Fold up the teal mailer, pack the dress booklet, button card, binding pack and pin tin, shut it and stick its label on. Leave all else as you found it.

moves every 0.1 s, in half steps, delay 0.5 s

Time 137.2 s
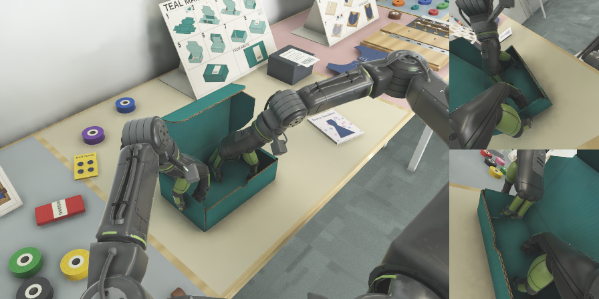C540 R508664417498600500400498508056t513510623i523580625m506581625r490541564l479539558e602610445 L482657391488599489430484430021t516470623i524434625m506433624r490460563l479460557e467623309

Lt500494499i499505499m500503500r500500499
R504508498 L501502494502500496500t501493499i499506499m500503500
R508526501500502498500 L499506486511502489500t501492498r500499499
R510538501500504496500 L500506482518502481500t501490498i499507499m500504499
L499506484520502478500t502490497i499509498m500505498
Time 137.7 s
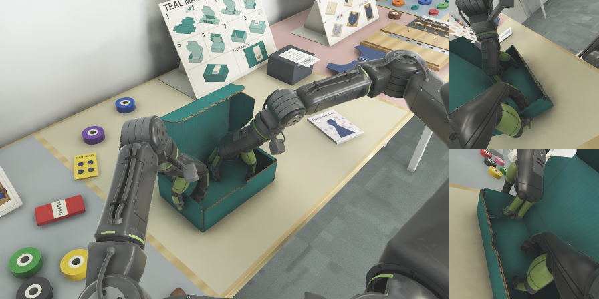C540 R507664417499600500400499508056t514511624i523582626m506582625r490541564l479539558e602610445 L482657391488599489430484430020t515470623i524436625m506435624r490460563l479460557e467623310

R510538503 L497506490518502479500t503490497i499511497m500506497r500500499l501500499
L497506494509500487500t504489497i499512497m499507498
L499506494t504487497
Lt505486496i498512496m499507498
Lt505485495i498513495m500507497
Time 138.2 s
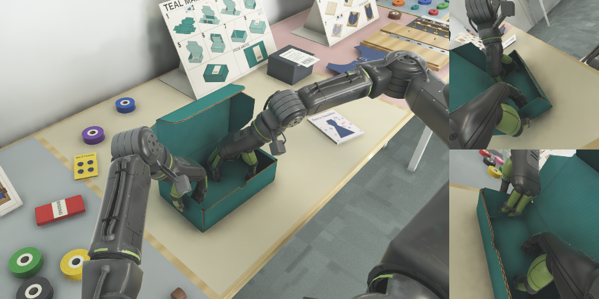C540 R507664417498600500400498510056t514512623i523583626m506583625r490541564l479539558e602610445 L482657390499600501428500430016t513467623i523437626m506436625r490458562l478460556e466627303

hold
Lt506483494i498514495m500508496r500500499l500499499
L500508496496500500500
L500514498489500507500t506481493i498515495m500509496
L502520498485500513500
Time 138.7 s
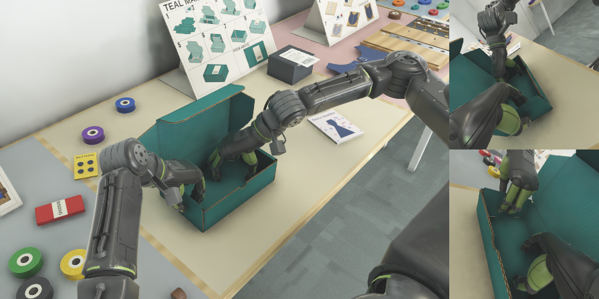C540 R507664417498600500400498510056t514512623i523583626m506583625r490541564l479539558e602610445 L482657389504600505428507430014t513466623i523438626m506437625r490458561l479460556e466629301

L502526498483500515500t507480492i498516494m499510496l500500499
L502528498483500513500
L502528498t504479492r500500501
hold
Lt504477491i498513495m500508497r500500501
